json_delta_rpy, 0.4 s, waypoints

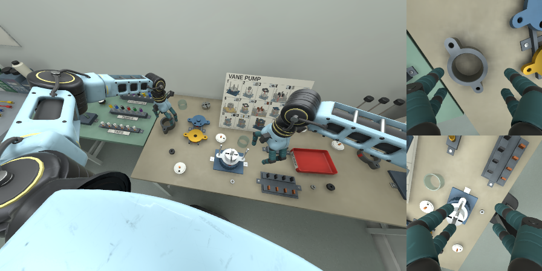R 412 -98 996, 0 1 -100, -80 -60 -1, 61, tips 18 -39 131, 19 39 131, -19 39 131, -19 -39 131. L 508 401 864, -1 -1 -100, -21 -98 1, 91, tips 19 54 131, 19 -54 131, -19 -54 131, -19 54 131. Base. Head 21 57. Camera 120 27 1446, 51 20 -84, 37 -93 0

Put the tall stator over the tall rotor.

{"right": {"position": {"x": -7.2, "y": -91.9, "z": -42.3}, "rotation": {"roll": -0.3, "pitch": 0.2, "yaw": 20.8}, "thumb": {"thumb_x": -0.2, "thumb_y": -0.6, "thumb_z": -0.5}, "index": {"index_x": 0.0, "index_y": -0.4, "index_z": 0.0}, "middle": {"middle_x": 0.0, "middle_y": 0.7, "middle_z": 0.0}, "ring": {"ring_x": 0.0, "ring_y": 0.2, "ring_z": 0.0}}, "left": {"position": {"x": 9.1, "y": 11.9, "z": -24.0}, "rotation": {"roll": 0.2, "pitch": -0.6, "yaw": -1.2}, "thumb": {"thumb_x": 0.0, "thumb_y": 0.2, "thumb_z": -0.3}, "index": {"index_x": 0.0, "index_y": -0.6, "index_z": 0.1}, "middle": {"middle_x": 0.0, "middle_y": -0.6, "middle_z": 0.1}, "ring": {"ring_x": 0.0, "ring_y": 0.1, "ring_z": 0.1}}}
